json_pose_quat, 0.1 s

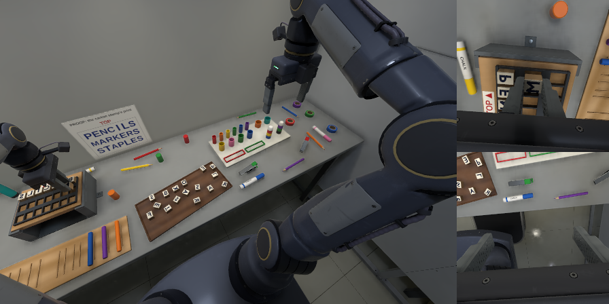R 336 -364 377, 0 0 -100, 0 -100 0, 110. L 560 328 129, 0 0 -100, -100 -1 0, 23. Base. Camera 41 -36 648, 58 -30 -76, -46 -89 0
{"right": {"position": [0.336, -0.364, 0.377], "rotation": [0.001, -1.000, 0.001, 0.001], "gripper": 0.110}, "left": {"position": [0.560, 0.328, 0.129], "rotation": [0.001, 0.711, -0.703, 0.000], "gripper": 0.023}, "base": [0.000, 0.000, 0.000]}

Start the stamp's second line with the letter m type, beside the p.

{"left": {"position": [0.560, 0.329, 0.115], "rotation": [0.001, 0.711, -0.703, 0.001], "gripper": 0.000}}
